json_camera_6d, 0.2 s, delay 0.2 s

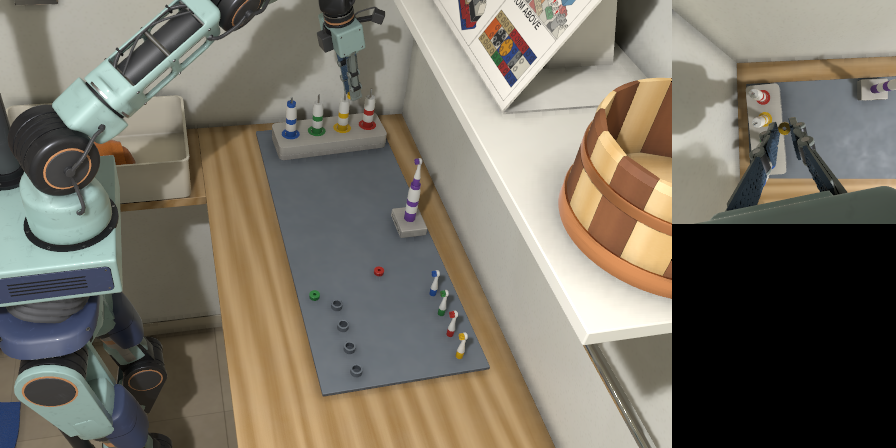R 36 -306 1660, 16 64 75, 43 64 -63, 20. Base. Camera 1132, 6 -72 -69
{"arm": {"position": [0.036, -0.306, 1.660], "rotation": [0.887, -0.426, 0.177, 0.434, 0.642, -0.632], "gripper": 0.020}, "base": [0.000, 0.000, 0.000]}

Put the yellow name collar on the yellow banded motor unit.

{"arm": {"position": [0.023, -0.341, 1.711], "rotation": [0.870, -0.455, 0.191, 0.467, 0.635, -0.616], "gripper": 0.014}, "base": [0.000, 0.000, 0.000]}
